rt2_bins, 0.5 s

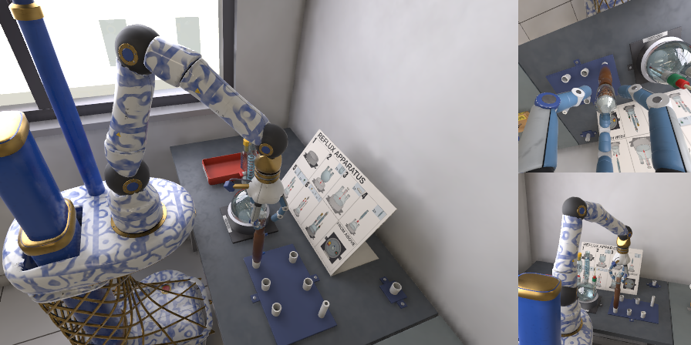R 379 -189 241, 0 0 -100, 73 68 0, 46, tips 0 -31 147, 27 15 147, -27 16 147. Camera 138 -691 881, 30 69 -65, 94 -35 7

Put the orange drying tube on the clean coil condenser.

0 127 130 128 128 128 128 193 128 132 127 124 125 128 131 125 128
